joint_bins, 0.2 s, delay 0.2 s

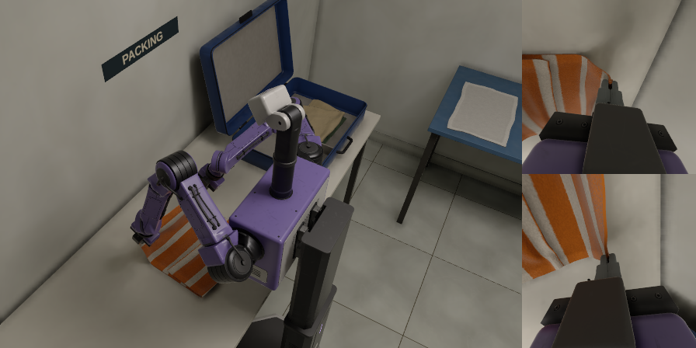R joints 86 58 73 128 -108 -78 18, 463 -168 146, 43 6 -90, 90 -10 42, 3. L joints 137 -14 6 116 -59 14 151, 509 138 138, 40 -18 -90, 90 -9 42, 4. Torso joints 832. Base. Camera -319 884 1535, 32 -64 -70, -87 -49 5

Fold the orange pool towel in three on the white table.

128 129 127 129 126 128 128 6 129 127 129 128 129 127 128 7 128 128 128 128
